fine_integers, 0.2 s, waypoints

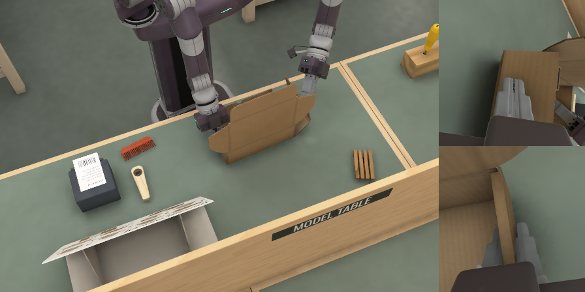R 477 -129 29, 57 -3 -82, -5 -100 0, 13. L 488 172 94, 58 -60 -55, -3 -69 72, 0. Base. Camera 1253 -465 1380, -49 21 -85, 46 89 -4
47734,-12909,2911,29788,-777,9434,1324,48787,17168,9406,22376,2709,7278,0,0,0,0

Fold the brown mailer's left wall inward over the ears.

47724,-13008,2321,29693,-881,9804,13,48666,17045,9407,22379,2709,7276,3430,9,-10,-1
